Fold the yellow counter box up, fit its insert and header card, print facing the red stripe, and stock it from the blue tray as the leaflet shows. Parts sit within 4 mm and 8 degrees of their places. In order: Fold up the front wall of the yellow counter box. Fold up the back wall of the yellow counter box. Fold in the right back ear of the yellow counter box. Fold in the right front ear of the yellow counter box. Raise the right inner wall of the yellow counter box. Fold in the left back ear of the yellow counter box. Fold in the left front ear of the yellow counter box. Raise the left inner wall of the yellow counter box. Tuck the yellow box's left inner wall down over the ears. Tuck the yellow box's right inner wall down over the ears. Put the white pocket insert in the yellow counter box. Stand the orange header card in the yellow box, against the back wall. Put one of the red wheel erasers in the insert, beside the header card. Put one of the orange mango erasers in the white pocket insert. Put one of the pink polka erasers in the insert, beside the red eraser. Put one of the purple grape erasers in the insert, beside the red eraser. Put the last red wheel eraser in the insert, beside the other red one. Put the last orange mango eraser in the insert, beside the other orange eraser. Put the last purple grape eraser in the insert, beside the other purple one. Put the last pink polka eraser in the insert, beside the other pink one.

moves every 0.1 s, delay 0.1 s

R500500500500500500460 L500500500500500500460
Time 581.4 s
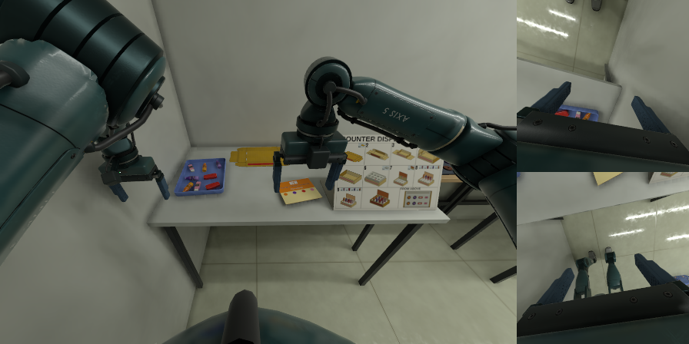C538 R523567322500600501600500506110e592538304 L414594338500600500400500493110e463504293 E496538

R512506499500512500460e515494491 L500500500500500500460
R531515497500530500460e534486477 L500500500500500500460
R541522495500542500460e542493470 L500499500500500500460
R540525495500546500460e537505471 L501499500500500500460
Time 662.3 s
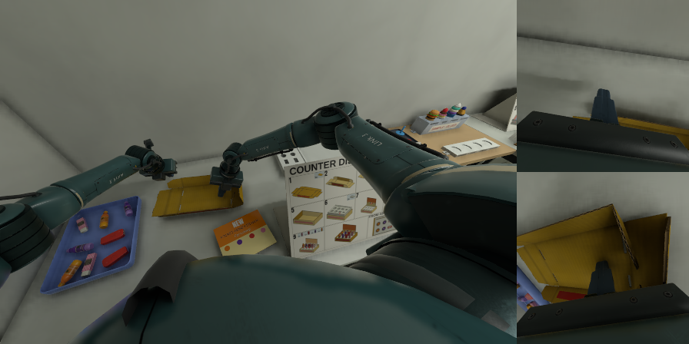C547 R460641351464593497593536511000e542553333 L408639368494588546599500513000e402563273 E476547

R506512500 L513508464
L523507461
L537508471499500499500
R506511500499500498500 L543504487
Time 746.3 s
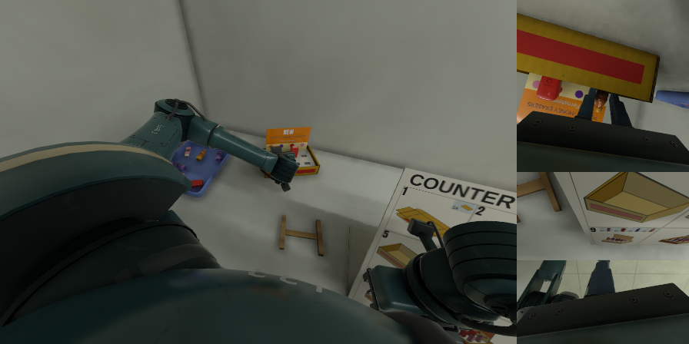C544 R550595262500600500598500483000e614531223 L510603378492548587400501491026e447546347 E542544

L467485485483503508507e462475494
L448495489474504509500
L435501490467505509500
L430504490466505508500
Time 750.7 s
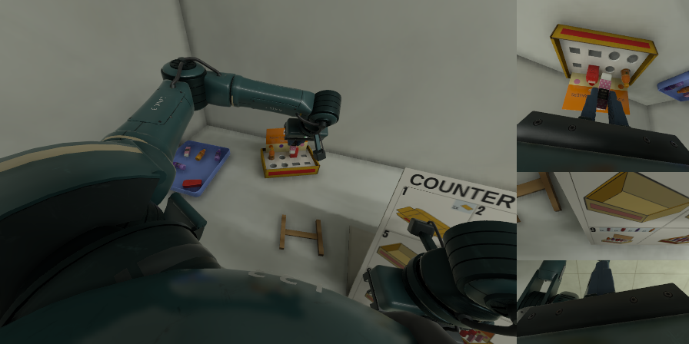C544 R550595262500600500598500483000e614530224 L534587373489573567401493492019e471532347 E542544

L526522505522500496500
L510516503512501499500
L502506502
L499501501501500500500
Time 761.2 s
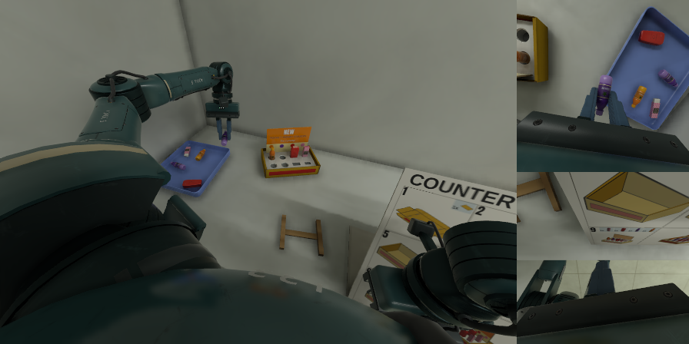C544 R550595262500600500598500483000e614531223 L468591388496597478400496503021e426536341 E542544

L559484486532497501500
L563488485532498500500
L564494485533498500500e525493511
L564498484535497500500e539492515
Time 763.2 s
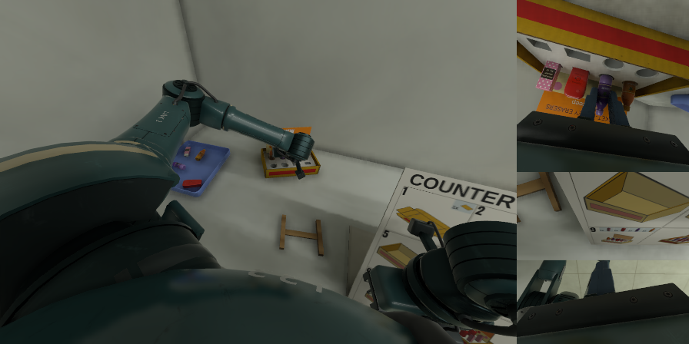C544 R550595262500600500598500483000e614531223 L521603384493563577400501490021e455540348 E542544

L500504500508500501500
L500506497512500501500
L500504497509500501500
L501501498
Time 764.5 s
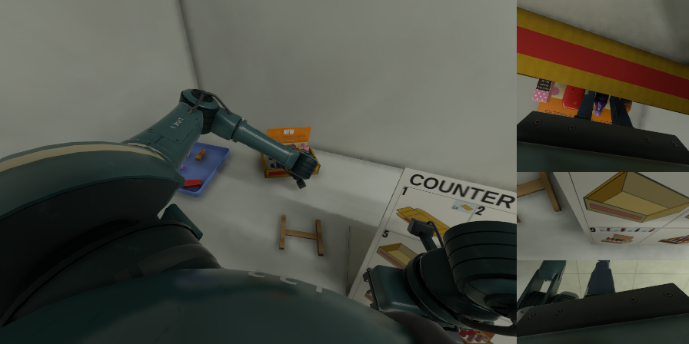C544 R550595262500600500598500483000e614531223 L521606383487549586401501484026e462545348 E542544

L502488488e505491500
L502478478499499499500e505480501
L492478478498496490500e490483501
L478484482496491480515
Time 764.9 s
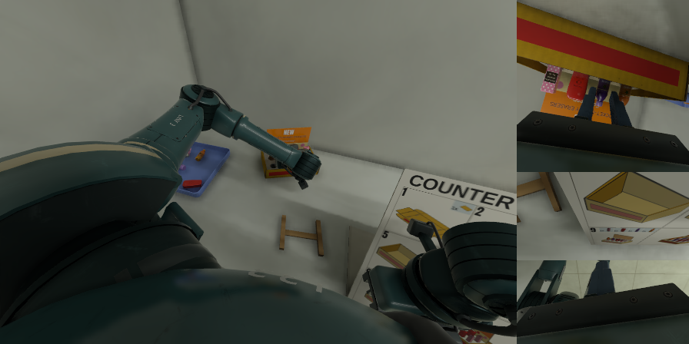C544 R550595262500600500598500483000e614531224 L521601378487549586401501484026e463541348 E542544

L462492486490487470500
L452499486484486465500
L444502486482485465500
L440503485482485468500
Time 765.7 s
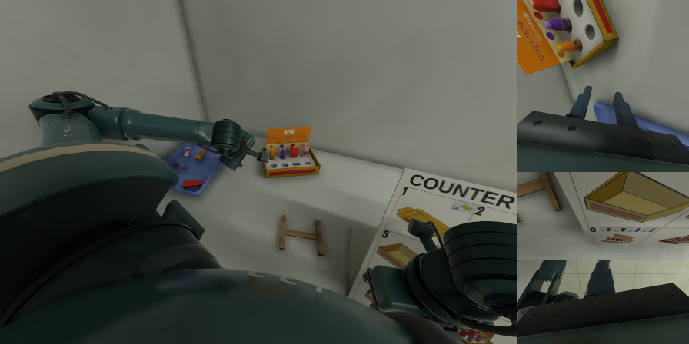C544 R550595262500600500598500483000e614531223 L478598363513584553449552431041e395541316 E542544

L436506482476479476500e460510418
L437507482473477477500e475508429
L445508482470476478500e487507449
L457509483468477479500e495508471
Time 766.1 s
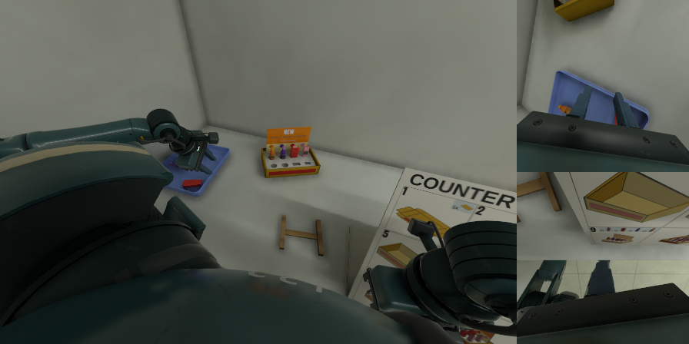C544 R550595262500600500598500483000e614531224 L452600356531591527492531405041e382545286 E542544

L470513487471483483500
L481516491478493487500
L491512495487498493500
L497505498
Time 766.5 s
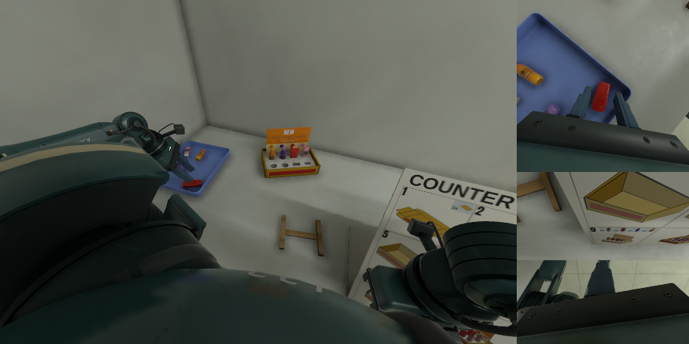C544 R550595262500600500598500483000e614531223 L441605351548588501514494401041e382547284 E542544

L500501499499500500500
hold
L500501500
L499510501502503500500
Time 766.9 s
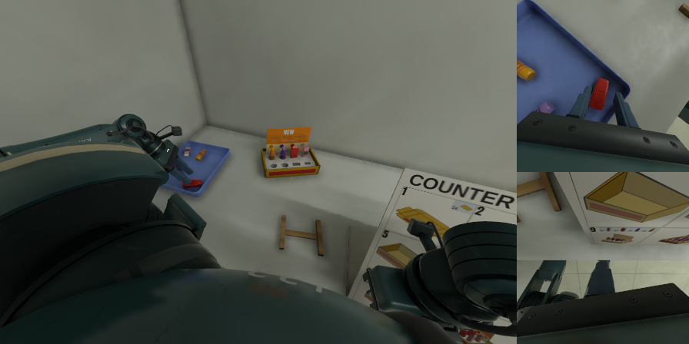C544 R550595262500600500598500483000e614531223 L440606351549587500515491401041e382547284 E542544

L498522502503506500500
L498522502502505500500e501505504
L499513501501503501478e501505503
L500505500
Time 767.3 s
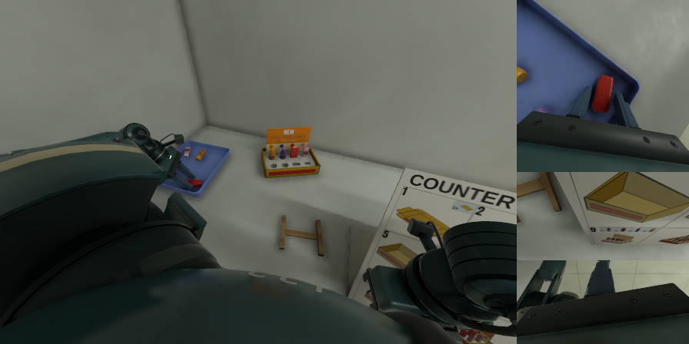C544 R550595262500600500598500483000e614531223 L440613351549587499509494401040e382548285 E542544

hold
hold
L500499500
L505479501502503500500
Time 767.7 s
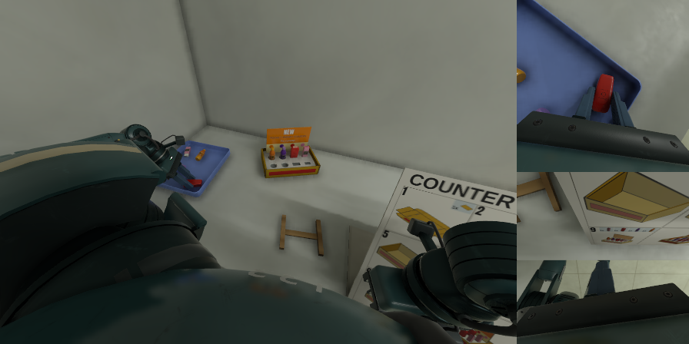C544 R550595262500600500598500483000e614531224 L440614351548587499508494400030e382548286 E542544

L512453502506507500500
L526445505515514505500e500497503
L541452509525520511500
L553465514530521514500
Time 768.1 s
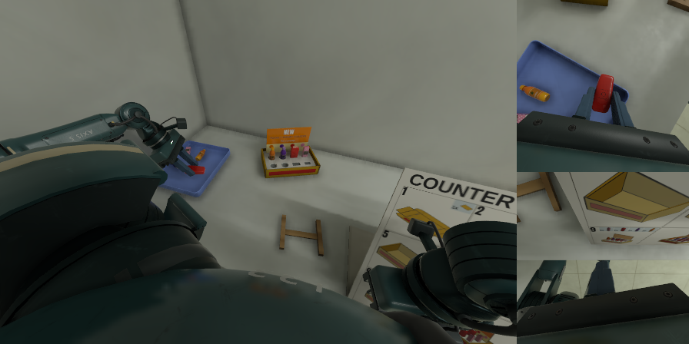C544 R550595262500600500598500483000e614531224 L448596353545589506493510401030e382547286 E542544

L560475515529520515500
L564482514526519516500e521489558
L566487514524518516500e533491567
L566490514522516516500
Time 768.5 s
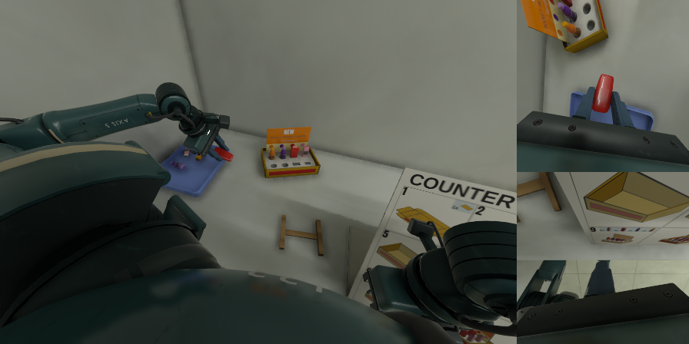C544 R550595262500600500598500483000e614531224 L476586359528590535454544423030e392541311 E542544

L566493514521516518500
L566496513521516519500
L567498513521516521500e582493557
L566501513521516525500e590491546
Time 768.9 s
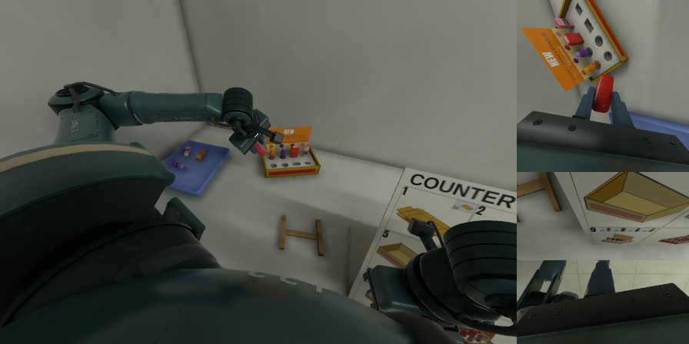C544 R550595262500600500598500483000e614531223 L500584364516583554429548448030e412538333 E542544

L565503513522516529500
L556508512523516532500
L546514509522514534500
L531521507519508527500e566501500
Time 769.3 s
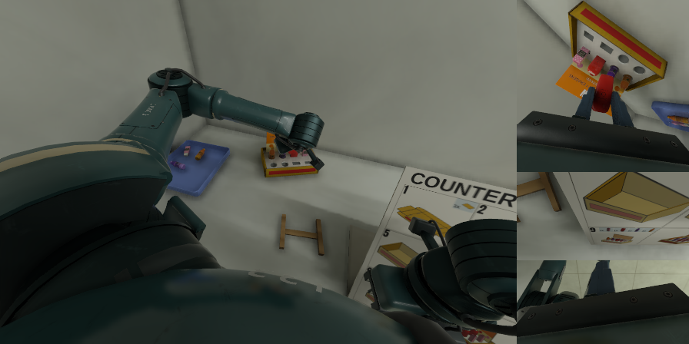C544 R550594262500600500598500483000e614530223 L528587370498561579403517484030e459535348 E542544

L518525504514502515500e548499496
L507519503508500506500e528497496
hold
hold
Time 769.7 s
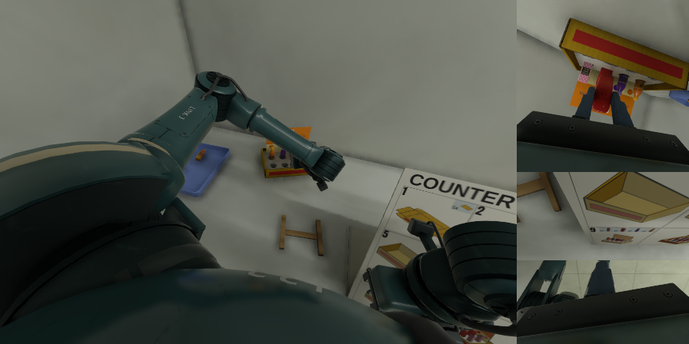C544 R550595262500600500598500483000e614531224 L533595372492548587401506488030e473536347 E542544

hold
hold
hold
L499510502490502497500
L499518503482504494500
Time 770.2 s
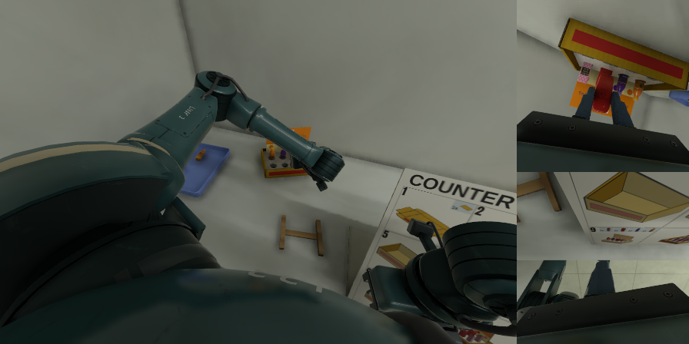C544 R550595262500600500598500483000e614531224 L533596372493550586401506488030e471536347 E542544

L498516502485504494500
L499510501
L498506502
L497504504502500501500
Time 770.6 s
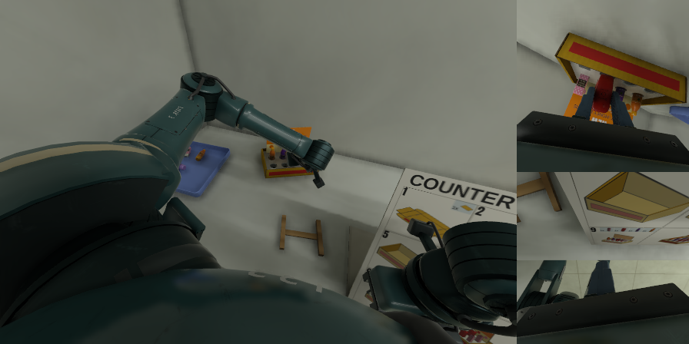C544 R550595262500600500598500483000e614531223 L532601372499564577401511490030e466537348 E542544

L498506500507500505500
L502506496513500509500
L503504496511500507500
L502501498
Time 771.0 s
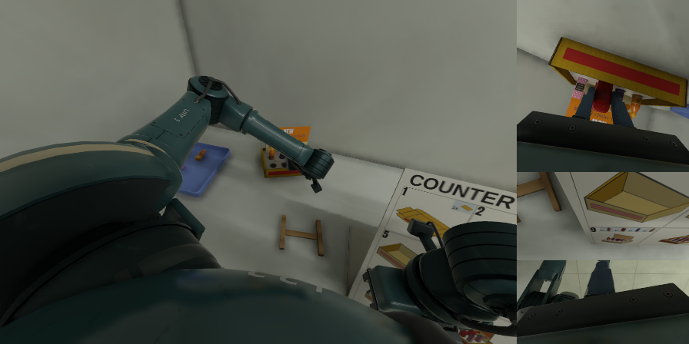C544 R550595262500600500598500483000e614531224 L532604372495554584400503492030e472539347 E542544

hold
hold
L501504499502500502500
L501507498504500504514
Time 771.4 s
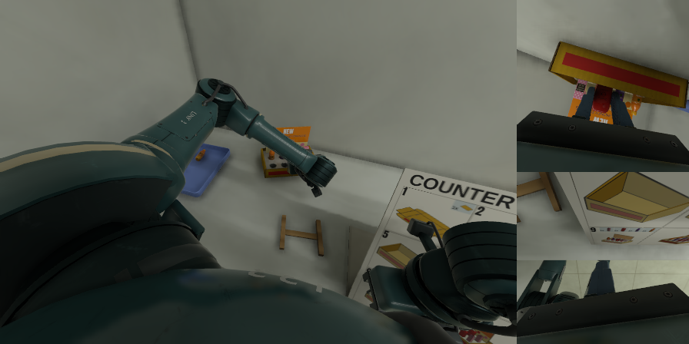C544 R550595262500600500598500483000e614531224 L532604372494552585400503492030e473540347 E542544

L501505499504500503509
hold
hold
L501498498
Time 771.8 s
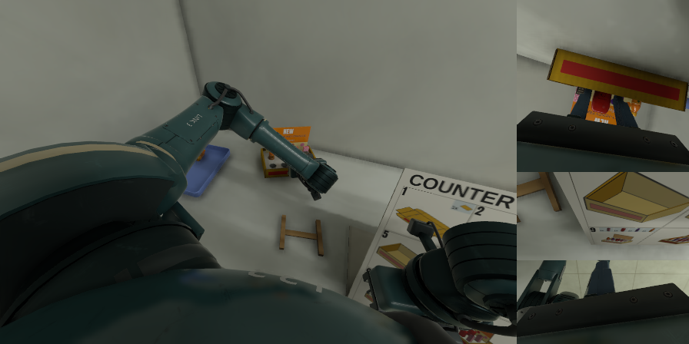C544 R550595262500600500598500483000e614531224 L532606372493548587400500492039e476541346 E542544

L501488489
L499476481498500500500
L483469490492500502500
L463470505485501504496
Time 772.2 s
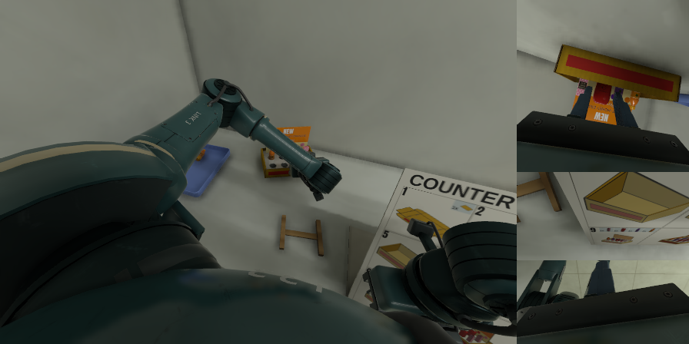C544 R550595262500600500598500483000e614531224 L532599367493550586400499492039e472536347 E542544

L447480516477500505500
L439491519473500505500
L435498521474500505500
L434500521476500504500
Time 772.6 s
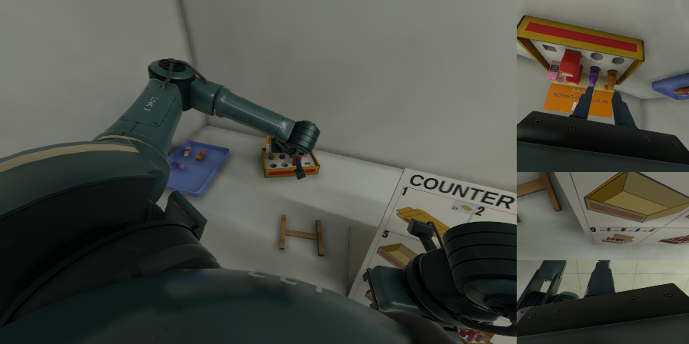C544 R550595262500600500598500483000e614531223 L509592373489576565401490494035e440530346 E542544

L434501520477500504500
L435502520478500504500
L435503520478500504500
L435505519477500504500
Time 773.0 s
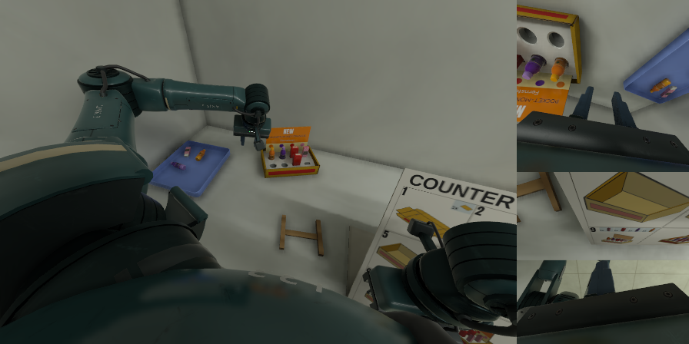C544 R550595262500600500598500483000e614531223 L485592381485591540401484498035e422533339 E542544

L435506518476501504500
L437508517474501504500
L443511514473501504500
L452513511473501503500
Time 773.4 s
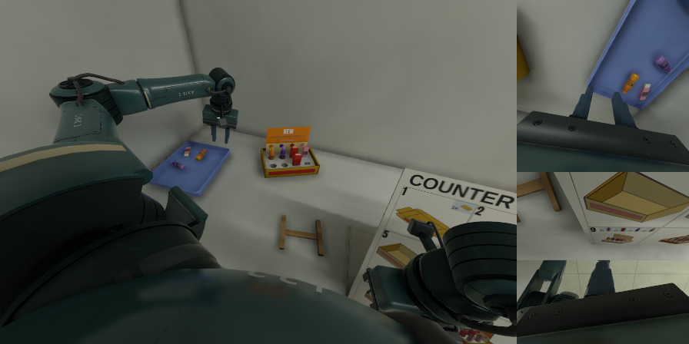C544 R550595262500600500598500483000e614531224 L455595390480598500402480506035e415536336 E542544

L460516508473501503500e532498518
L471523504475500503500e542503522
L482526502480500503500
L491517500489500503500
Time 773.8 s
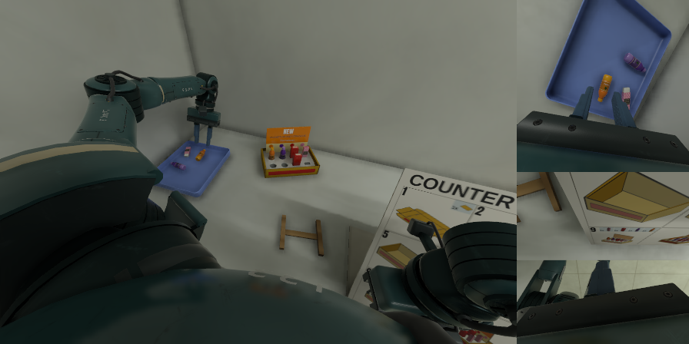C544 R550595262500600500598500483000e614531223 L440602392477591464403481514035e431537344 E542544

L497506500
hold
hold
L499513501
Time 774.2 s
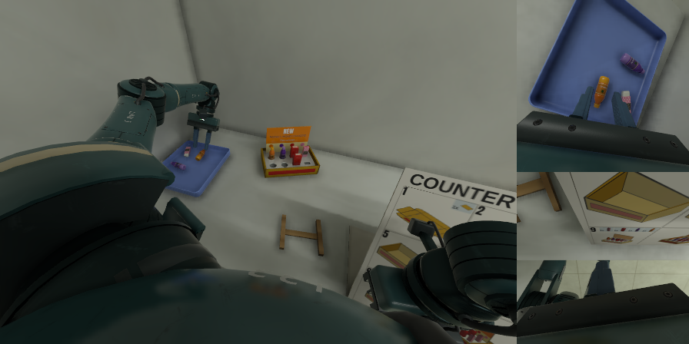C544 R550595262500600500598500483000e614531224 L439605393475588459403480515035e434539345 E542544

L498523501
L498521501
L499511501501499500475
L499504501
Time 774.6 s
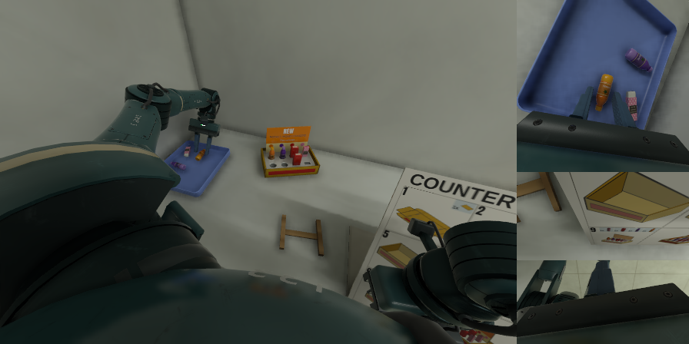C544 R550595262500600500598500483000e614531223 L438612393475588459403480515035e436542345 E542544

L499501500500500500500
hold
hold
hold
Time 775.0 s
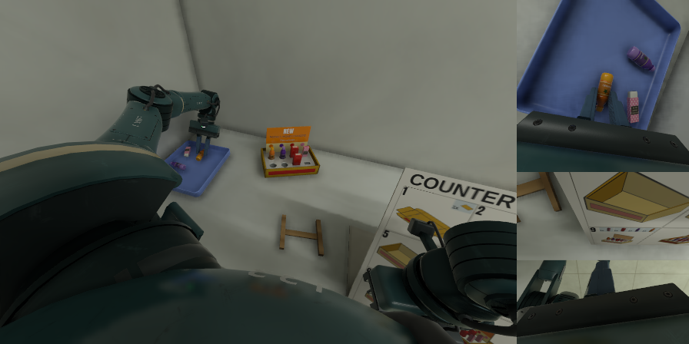C544 R550595262500600500598500483000e614531223 L438613393475588459403480514021e436542345 E542544

L501496500
L505473497501499501500
L510450495503498501500
L517452493510498501500
L524466493517498500500
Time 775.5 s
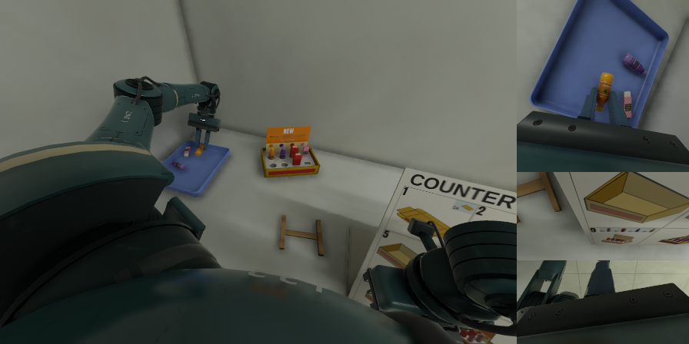C544 R550595262500600500598500483000e614531224 L441599392475589462403478512021e428535342 E542544

L529474493522498500500
L539477490525498500500
L551480486528498500500
L560485482530498499500
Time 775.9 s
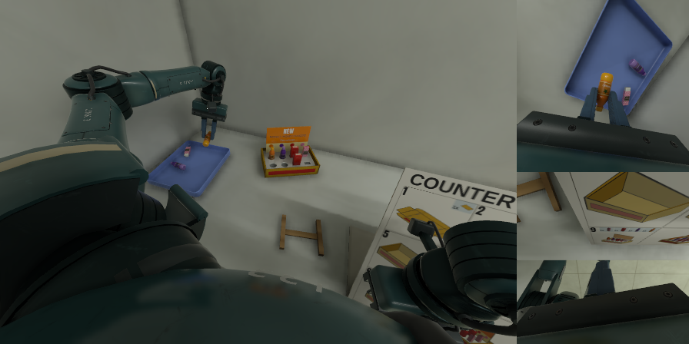C544 R550595262500600500598500483000e614531223 L456589387475597494403475502021e417533336 E542544

L563489480529498498500e508492504
L565493480529498498500e521488511
L565496480529498498500e532487516
L564501480532499497500e544489519
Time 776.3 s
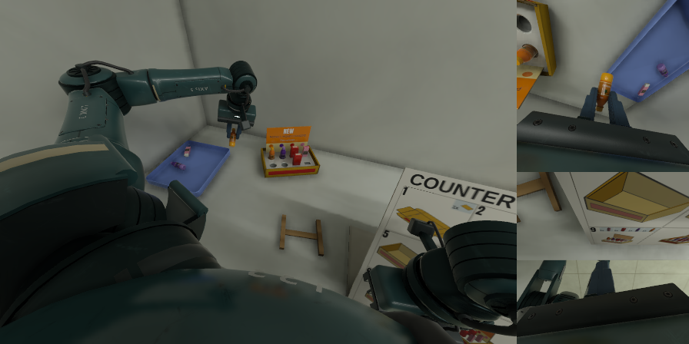C544 R550595262500600500598500483000e614531224 L482585379476590535403479489021e425529340 E542544

L562505480535499496500
L554511484538499495500
L543518488540500495500
L527521492530502496500
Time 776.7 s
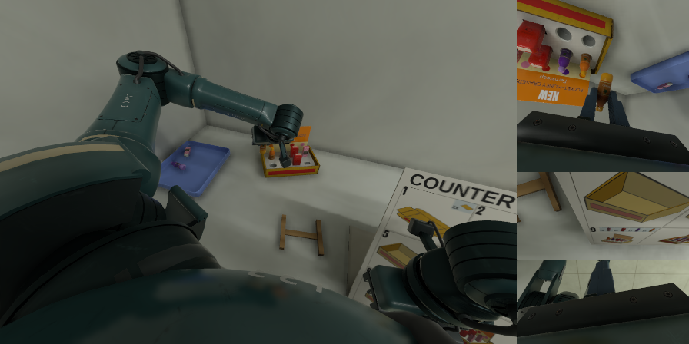C544 R550595262500600500598500483000e614531224 L505588372479561577402492480021e452529348 E542544

L513519496514502498500
L503512500504500499500
L500505500501500500500
hold
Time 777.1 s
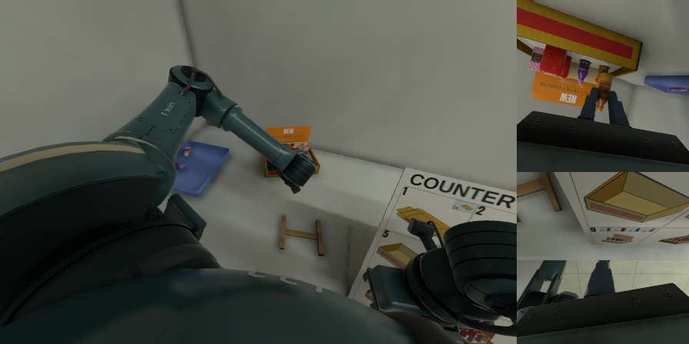C544 R550595262500600500598500483000e614531223 L511595370482544588402499481021e460534348 E542544

hold
L499507501490494498500
L499514501482489497500
L500514501486491498500
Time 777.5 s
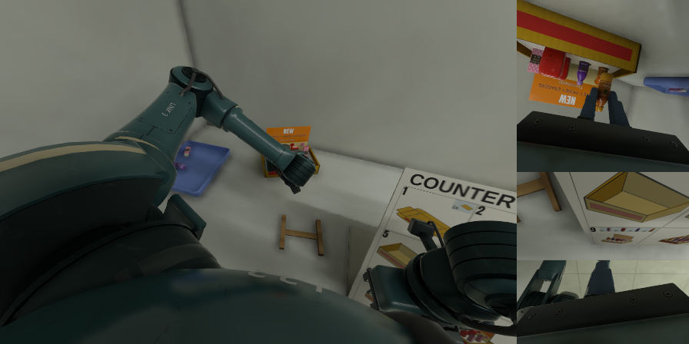C544 R550595262500600500598500483000e614531224 L510596370478552583403498475021e459534348 E542544

L500511500
L500507502500500500500
L500504503503500500500
L500505500508500500500
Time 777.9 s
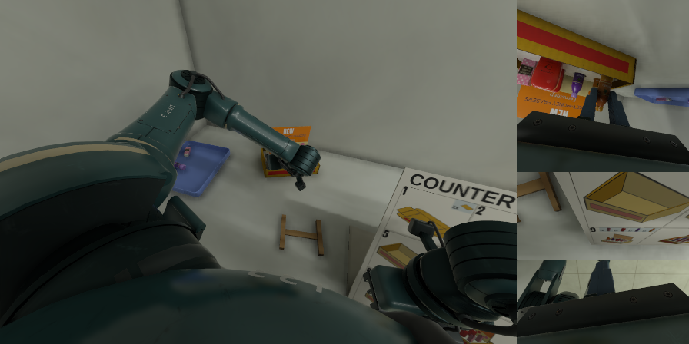C544 R550595262500600500598500483000e614531224 L510601371474558577405497470021e460536348 E542544

L500506496513500501500
L501503496510500501500
hold
hold
